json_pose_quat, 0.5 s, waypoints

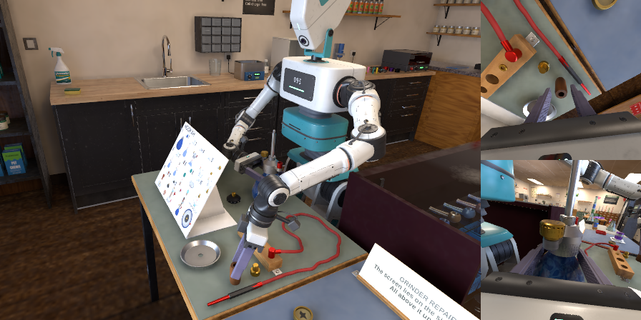R 280 104 101, -37 92 -14, 93 37 0, 85. L 603 439 57, 27 -15 -95, 48 88 0, 50. Base. Camera 907 1040 687, -41 -81 -42, -90 43 3
{"right": {"position": [0.280, 0.104, 0.101], "rotation": [0.543, -0.424, -0.625, -0.367], "gripper": 0.085}, "left": {"position": [0.603, 0.439, 0.057], "rotation": [0.153, 0.244, 0.957, -0.039], "gripper": 0.050}, "base": [0.000, 0.000, 0.000]}

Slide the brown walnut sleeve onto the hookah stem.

{"right": {"position": [0.281, 0.102, 0.098], "rotation": [0.541, -0.429, -0.625, -0.364], "gripper": 0.081}, "left": {"position": [0.604, 0.440, 0.045], "rotation": [0.153, 0.244, 0.957, -0.038], "gripper": 0.026}, "base": [0.000, 0.000, -0.001]}
